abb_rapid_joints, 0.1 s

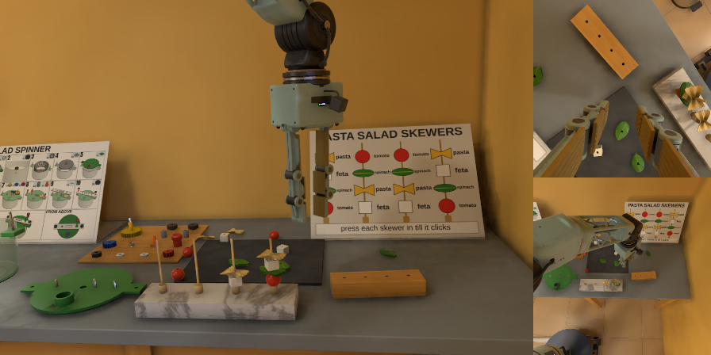R joints -17 40 90 0 51 94, 826 243 158, -2 -1 -100, -98 -22 3, 45. Torso joints 155. Base. Camera 405 -496 404, 40 89 -21, 90 -42 -6
MoveAbsJ [-17.0,40.4,90.3,-0.1,50.8,94.4], vmax, fine, tool0;
g_MoveTo 44.9;
Set_torso [155.0];
Set_base [0.0,0.0,0.0];

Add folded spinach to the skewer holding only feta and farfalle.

MoveAbsJ [-16.3,44.9,83.5,-0.1,51.7,97.7], vmax, fine, tool0;
Set_base [-0.1,0.1,0.0];
